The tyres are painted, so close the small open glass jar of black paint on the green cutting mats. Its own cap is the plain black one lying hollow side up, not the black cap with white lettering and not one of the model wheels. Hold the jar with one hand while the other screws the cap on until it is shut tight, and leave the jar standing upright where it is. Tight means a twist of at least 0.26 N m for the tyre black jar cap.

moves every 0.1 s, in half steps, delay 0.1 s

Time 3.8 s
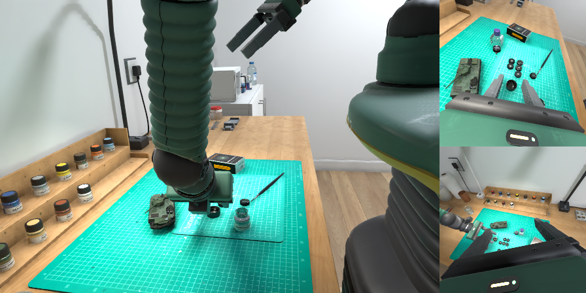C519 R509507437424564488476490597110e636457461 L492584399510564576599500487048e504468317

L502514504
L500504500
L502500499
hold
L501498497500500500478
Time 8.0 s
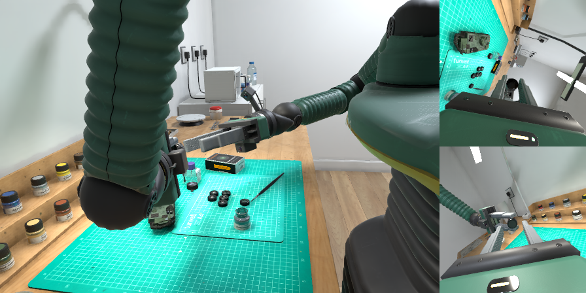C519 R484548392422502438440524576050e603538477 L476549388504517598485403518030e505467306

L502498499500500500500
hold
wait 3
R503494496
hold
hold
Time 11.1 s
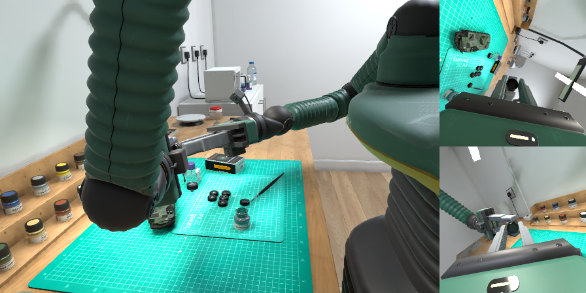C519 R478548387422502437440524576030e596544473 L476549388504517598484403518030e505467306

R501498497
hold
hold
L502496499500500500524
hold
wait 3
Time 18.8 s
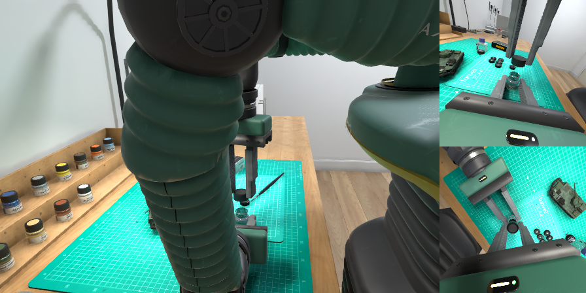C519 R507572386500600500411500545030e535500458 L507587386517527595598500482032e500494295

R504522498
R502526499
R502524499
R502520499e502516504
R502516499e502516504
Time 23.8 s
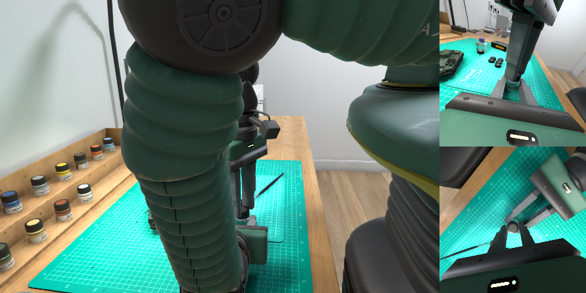C519 R507581385500600500426500433030e543444397 L507587386518527595598500482032e499494296

R502500499498610501500e499502494
R503500501500586500500e497502499
R503502501500558500500
R503502501500544500500e496504500
R503502501500540500500
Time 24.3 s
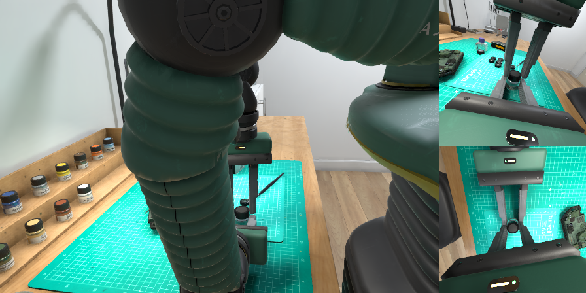C519 R507581385500600500400500503030e544444394 L507587386518528595598500482032e499494296

R503502501500540500500e496504502
R503504501500540500500
R503504501498528501500
hold
hold
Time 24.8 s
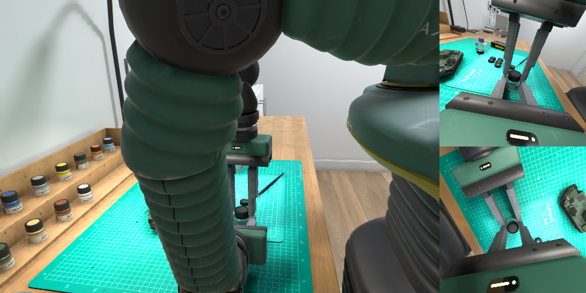C519 R507581385499600500405499531030e544444394 L507587386518528594598500481032e499494296

R503500501
R503498501500502500516 L501498502500498500522
hold
hold
hold
R503494501 L502496499
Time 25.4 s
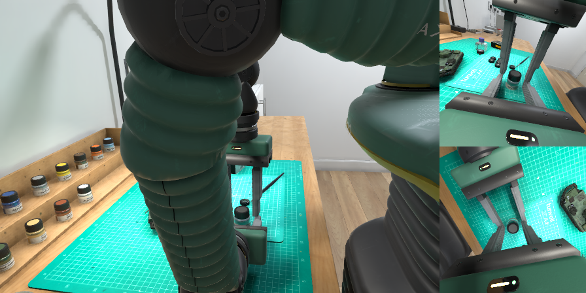C519 R507581385500600500405500532046e544444394 L507587386518527594598500481054e499494296

R503482501 L499492489
R503466501 L497488472
R508442503e533468517 L494476454
R518424504e549456522 L493464441
R529418508 L491454437
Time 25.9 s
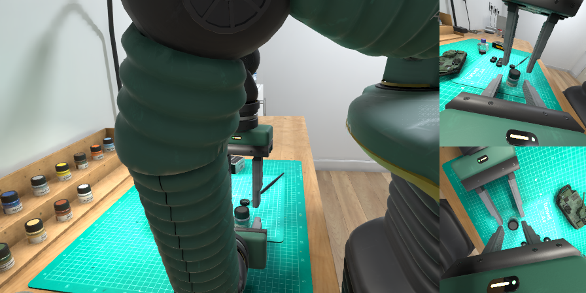C519 R507575385499600500405499532046e549440395 L506584381517528595598500482054e501491293

R537422511 L491450442
R542432512 L492448453
R542446512 L494450462
R534464510 L499462476
R522480507 L500476487
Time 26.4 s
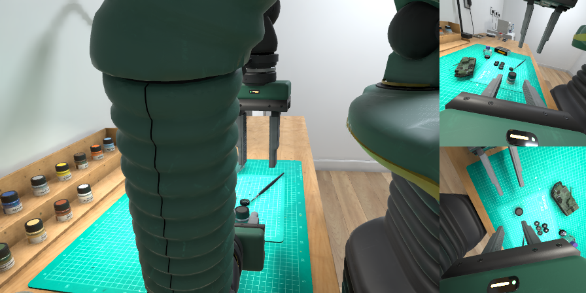C519 R516556388499600500405499532046e567428401 L503572366517528594598500482054e505477287

R513490503 L500488496
hold
hold
R501498502
hold
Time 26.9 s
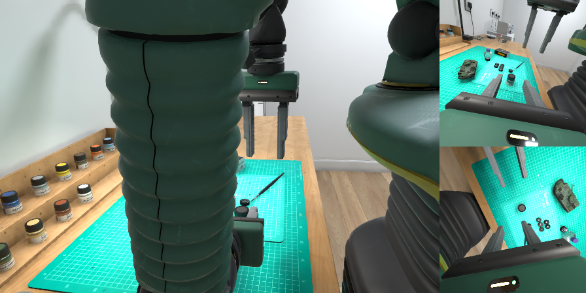C519 R519554388499600500405499532046e570427402 L503569364518528595598500482054e507475286

hold
hold
hold
hold
hold
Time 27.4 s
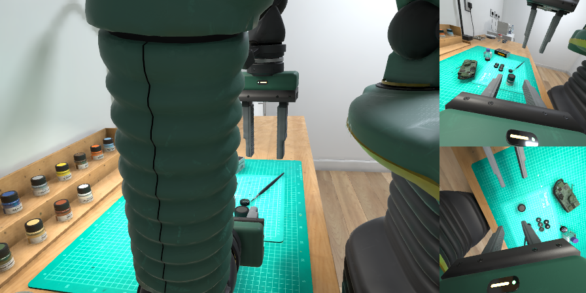C519 R519554388500600500405500532046e570427402 L503569364518527595598500482054e506475286

hold
hold
hold
hold
hold
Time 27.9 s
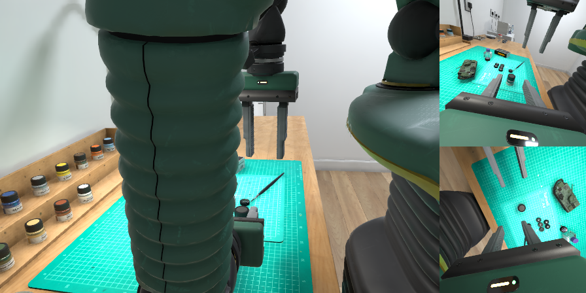C519 R519554388500600500405500532046e570427402 L503569364518527595598500482054e506475286

done
